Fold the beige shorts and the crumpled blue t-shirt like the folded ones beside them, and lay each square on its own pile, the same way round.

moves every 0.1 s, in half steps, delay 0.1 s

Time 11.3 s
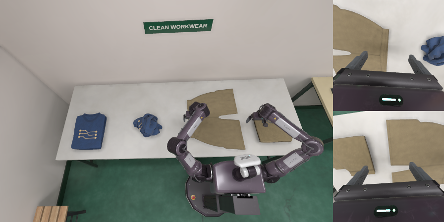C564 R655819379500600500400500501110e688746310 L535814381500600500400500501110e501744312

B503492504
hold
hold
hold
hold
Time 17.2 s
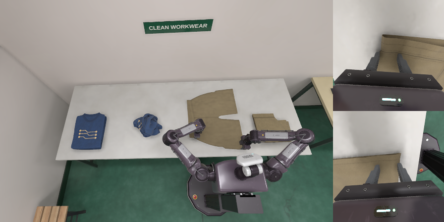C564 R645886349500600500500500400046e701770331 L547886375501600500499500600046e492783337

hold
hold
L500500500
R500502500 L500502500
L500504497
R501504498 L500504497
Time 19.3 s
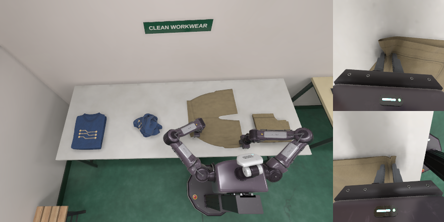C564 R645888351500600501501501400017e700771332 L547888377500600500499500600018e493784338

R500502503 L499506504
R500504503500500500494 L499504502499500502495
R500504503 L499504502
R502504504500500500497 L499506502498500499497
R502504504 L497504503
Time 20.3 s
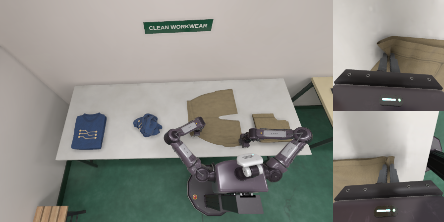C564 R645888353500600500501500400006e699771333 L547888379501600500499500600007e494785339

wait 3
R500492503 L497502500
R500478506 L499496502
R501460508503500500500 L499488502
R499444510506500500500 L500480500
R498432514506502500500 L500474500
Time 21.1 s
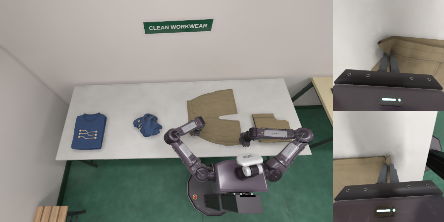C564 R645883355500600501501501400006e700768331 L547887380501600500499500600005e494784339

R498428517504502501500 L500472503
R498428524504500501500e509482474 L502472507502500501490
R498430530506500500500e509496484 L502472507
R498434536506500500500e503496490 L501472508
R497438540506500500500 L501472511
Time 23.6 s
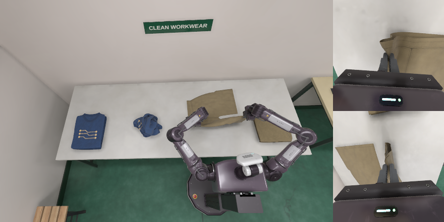C564 R643833397500598517500517402006e691755329 L547863394500600500499500600004e499774341

B536501500
B541501499
B544500499
B545500500
B545501500
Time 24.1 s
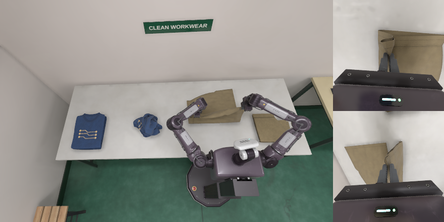C564 R643833418500599517500517401006e691755349 L547864415500600500500500600004e499774362

B543501500
B538500500
B533500500
B526500500
B519500500
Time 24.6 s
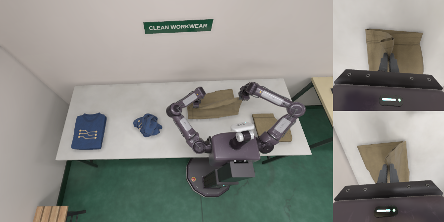C564 R643833441500599517500517401006e691755372 L547864438500600500499500600004e499774384

B510500500
hold
hold
B500500500
hold
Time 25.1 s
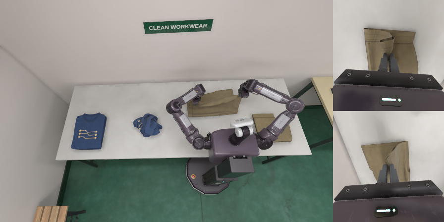C564 R643833446500599517500517401006e691755377 L547864443500600500499500600004e499774390

hold
hold
hold
hold
hold
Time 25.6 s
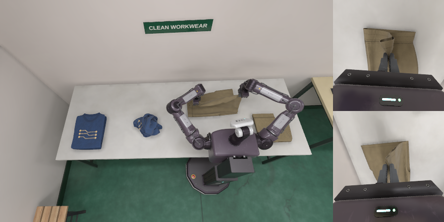C564 R643833446500599517500517401006e691755377 L547864443500600500500500600004e499774390

hold
hold
hold
hold
hold
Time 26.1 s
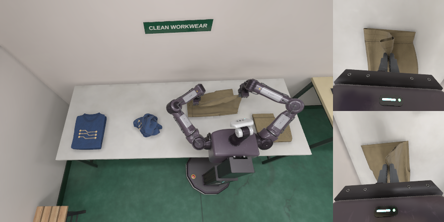C564 R643833446500599517500517401006e691755377 L547864443500600500500500600004e499774390

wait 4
R503498497 L503498500 B500500501
R507498495500502500500 L506498500500502500500 B500500503
R511498494 L510498501 B501500506
R513498490500504500500 L514498502500502500500 B501500508
R518498489 L516498503500504500500 B501499509
R520500489500504500500 L519498503500506500500 B501499511
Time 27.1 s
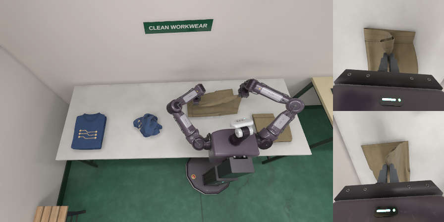C564 R643833446500599517500517401006e692755378 L547864443500600500499500600004e499774390

R525498487500506500500 L523498504502506501500 B501499514
R527498484500508500500 L526498507502506501500 B501499516
R528498482501508498500 L528498508501506498500 B501499517
R530498484501508498500 L530500508501506498500 B501500518
R531498482500508500500 L532500506500508500500 B501500519
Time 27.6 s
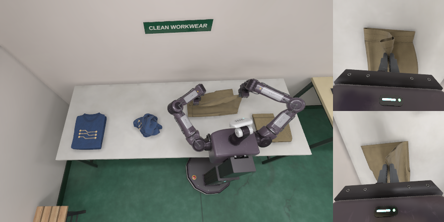C564 R643833446500599517499517401006e694756380 L548864444500600500500500600004e501774389

R535498480500508500500 L533498507500508500500 B502499520
R537500479500508500500e527516487 L536498510500508500500 B502499522
R538498480500508500500 L539498510500510500500 B502499523
R538498480500510500500 L538500509500510500500 B501499523
R537496479500510500500 L535498509500508500500 B501499522
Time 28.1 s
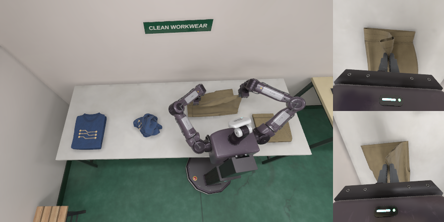C564 R643833446500599517500517401006e697759383 L548864444500600500500500600004e503774387

R536498476500508500500 L538498509501508498500e535496517 B502499523
R538498477501508498500 L538498509501510498500 B502499523
R538498480500510497500 L536498510500510500500 B502499523
R535498480498510499500 L535500509500508500500 B502499522
R534498479500508500500e523510480 L533500507502508501500 B502499521
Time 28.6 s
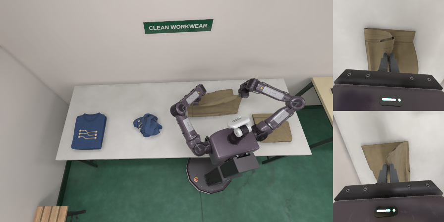C564 R643833446500599517500517401006e700763387 L548864444500600500500500600004e507773384

R533498481500508500500e520504477 L532498506502508501500 B501499520
R530498481500508500500e514498475 L532498506500508500500 B501499519
R527498481500508500500e512496476 L527498505501506498500 B501499518
R526496485501506498500e511496478 L525498505501506498500 B501499516
R523498485501506498500e508496481 L522498505500506500500 B501499514
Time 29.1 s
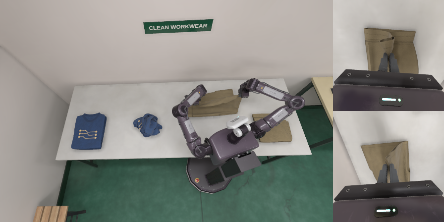C564 R643833446500599517500517401006e701765389 L547864443500600500500500600004e509773382

R520498486500506500500e509498484 L520500504500504500500 B501499513
R518498489500504500500e506498487 L517500504500504500500 B501499511
R513498490e503498490 L513498503 B501500509
R509498492500502500500e501496493 L508498499500502500500 B501500507
R507496492500504500500 L504498498 B500500504
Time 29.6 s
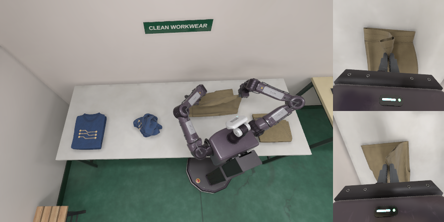C564 R643833446500599517500517401006e701765389 L548864444500600500499500600004e511774381

B500500502
hold
L500498497
hold
hold
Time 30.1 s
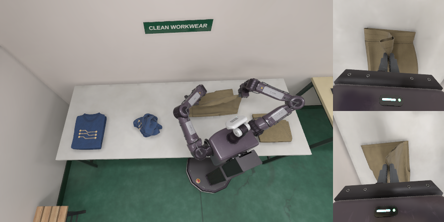C564 R643833446500599517500517401006e701765389 L547864443500600500499500600004e511774380

hold
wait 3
R499504502 L498500499
R499508507e489486504 L497502500
R501514514498500499500e482476503 L499506502497500500500
R499518520497500500500e478474505 L499508504
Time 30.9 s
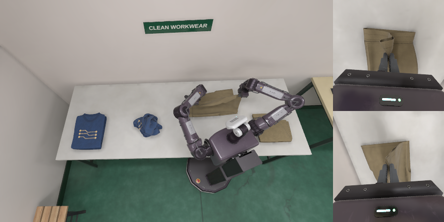C564 R643835448500599517500517401006e700764390 L547864444500600499499501600004e511774380

R499526526 L498512506497500500500
R499530528497500500500 L496512507497500500500
R500534531 L498514506497500500500
R500534534497498500500 L498514506497500500500
R500534531497498500500 L496514507496500499500
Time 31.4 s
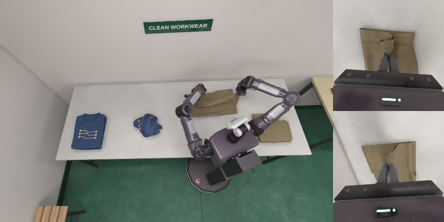C564 R643844457500599513500513401006e695761394 L547868446500600496499504600004e515777383

R498536530497500500500 L496514505496500499500
R500536531497500500500 L496514505497500500500
R500536531497500500500 L498512506497500500500
R499538528497500500500 L498514506494500500500
R501538527497500500500 L497514503
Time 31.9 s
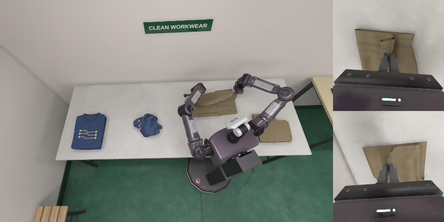C564 R643854466500600509500509400006e689762402 L546872449500600492499508600004e519780386

R501538527497500500500 L497514503497500500500
R499540526496500499500 L496514502496500499500
R499540526 L496514502494500500500
R499542526497500500500 L496514502496500502500
R500542524497500500500 L497512500497500500500
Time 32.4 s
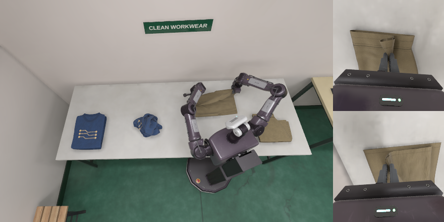C564 R643866474500600505501505400006e682765411 L546877451500599488500512599004e525785389

R502542523497500500500 L497512500496500499500
R500540521497500500500 L497512500
R499538520497500500500 L498512499496500502500
R501532517 L497512497
R501526514498500499500 L498508499497500500500
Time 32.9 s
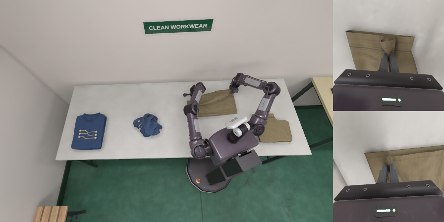C564 R643878481500600501501501400006e675771419 L546881452500599484500516599004e530789391

R501520508 L497504497
R499512504 L497504495
R502504501500500500500
hold
R500498497
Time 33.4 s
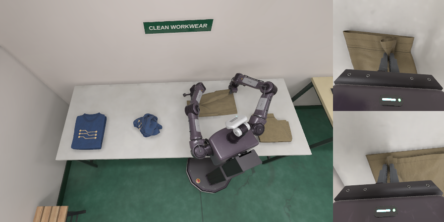C564 R643883484500600500501500400006e672774422 L546882453500599483500517599004e533791391

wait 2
R506498500
R511498499500502500509 L498498493500500500511
R510498503 L497498495503500500500
R506498508500500500530 L496498499509500502532
R501496508 L498500506513500500500
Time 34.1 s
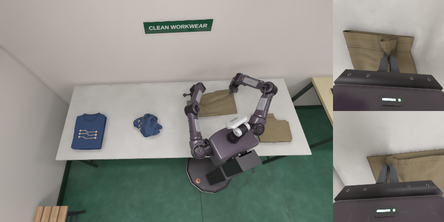C564 R645883484499600500500500400008e672775422 L546882453500599484499516599012e531791391

R498496511501500498536 L499500510516500500531
R498496517 L497498516516500500500
R500494518500500500520 L499498520516500500519
R498494517 L500498518514500499500
R500496513 L500498513511500499500
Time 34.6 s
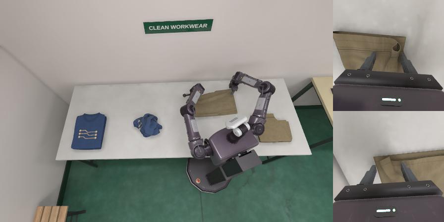C564 R645882489500600500501500400070e668776424 L545882457500600498499502600069e524789389

L500498506
hold
R500498497
hold
hold
hold
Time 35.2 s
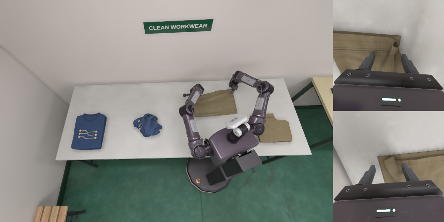C564 R645882491500600500501500400070e667776425 L545882460500600503499497600070e522788389

hold
R498496496 L497500495
L495500493
hold
hold
hold
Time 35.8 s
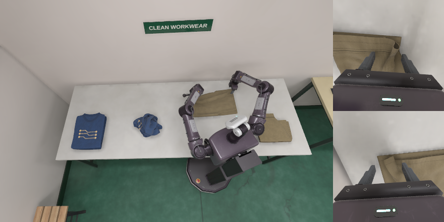C564 R645882491500600500501500400070e667776425 L545883459500600503499497600070e521788389

R500488494 L500490494
R498478493 L500480494
R499468492 L498468493
R501464490 L499462492
R500462487 L499464492
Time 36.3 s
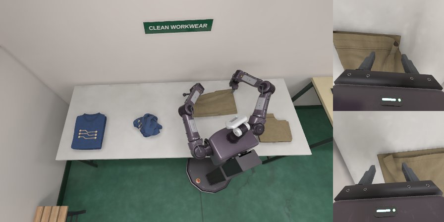C564 R645877490500600500501500400070e668774423 L545878459500600503499497600070e521786388

R499468486500502500500 L499470492500496500500
R496482483502510501500 L499482492501486498500
R494494479506516502500 L501494490503476497503
R493498478506520502500 L505500488504470495500
R490498475506522502503 L508500488504468495500
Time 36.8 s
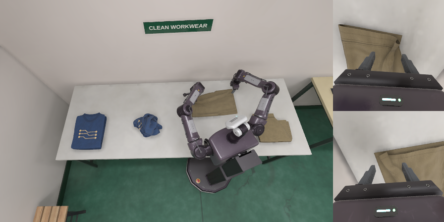C564 R644872486499600503492503400070e673770420 L545872457501600504486496599070e518783386

R485496471507522504500 L509500487503468497500
R484498470507522504500 L512498486503468497504
R481498470506522502500 L513498488504468495500
R479498469505522504504 L513500488504468495500e491504498
R476498469505522504500 L516500487504468495500
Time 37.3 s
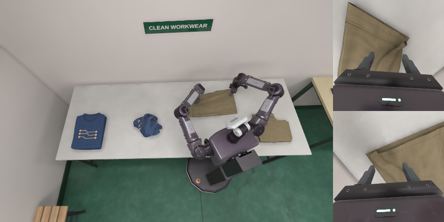C564 R640872479497600509470508405074e681771416 L549873454503600508456494590074e512785385

R476500466506522502500 L518498489504470495500
R475498468507522504500 L518500489503470497500
R474498469507522504500 L519498487503468497503
R474500469506522502500 L520500486504468495500
R474500469505522504503 L520500489504468495500
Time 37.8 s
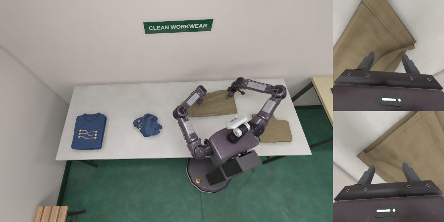C564 R633872471497599516450513414074e685772413 L554872452503599512431493572074e510786384

R474500469505522504500 L519500490504468495500e506498502
R474500472507522504504 L520500489504470495500e511486502
R475500474507522504500 L519498487503470497500
R475500474506522502500 L518498489503468497500
R476500476506522502500 L516500490504468495500
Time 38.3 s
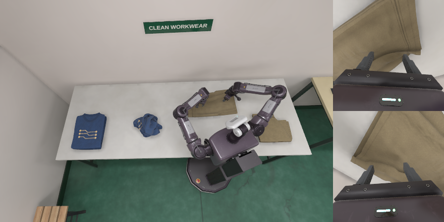C564 R626873464497597523432515428078e686772413 L560873449502599516412494547077e510786384

R477500480506522502500 L516502490504468495503
R480500483505522504500 L513500490504468495500
R483502486506520505500 L513500490504470495500e507502504
R488508490506522505500 L512508492504470495500e507502504
R487514491506522505500 L511516494505472497500e505512504
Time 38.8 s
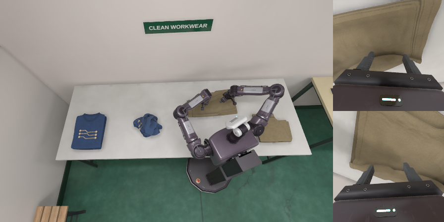C564 R621874459499596529418516445078e682772415 L564874448500598520402497518078e511788385

R488524492506518505500 L508526494505474494500e499522504
R491532495505516507500 L507534495505478494500
R494534495503514505500 L504534495504482495500
R495530496503512503500 L504530495503486497500
R497522497503510503500 L504522495503488497500
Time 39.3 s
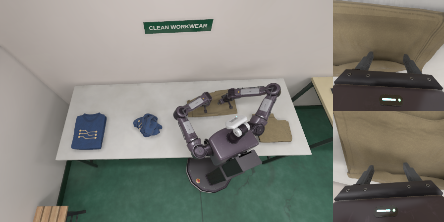C564 R618882458500594533409514460078e679775419 L566882447500597524400501496080e511793386

R497514497503508503500 L503516497503492497500
R497506497 L501508496501496498500
R498500499
hold
L498498499
